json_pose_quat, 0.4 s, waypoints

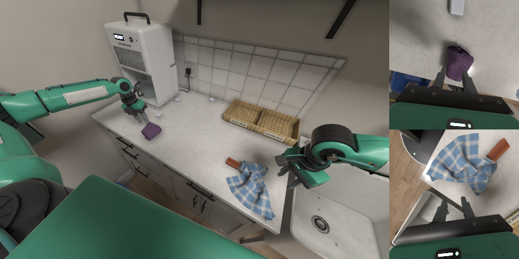R 429 -193 124, 1 0 -100, 79 61 1, 35. L 519 491 90, 4 -22 -97, 11 -97 22, 39. Base. Head 22 46. Camera 129 31 579, 64 26 -72, 37 -93 0
{"right": {"position": [0.429, -0.193, 0.124], "rotation": [0.001, 0.442, 0.897, 0.003], "gripper": 0.035}, "left": {"position": [0.519, 0.491, 0.090], "rotation": [0.112, 0.992, 0.055, 0.012], "gripper": 0.039}, "base": [0.000, 0.000, 0.000], "head": [0.384, 0.803]}

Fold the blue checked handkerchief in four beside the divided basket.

{"right": {"position": [0.429, -0.193, 0.123], "rotation": [0.001, 0.442, 0.897, 0.004]}, "left": {"position": [0.522, 0.479, 0.092], "rotation": [0.000, 0.998, 0.059, 0.007]}, "head": [0.382, 0.803]}
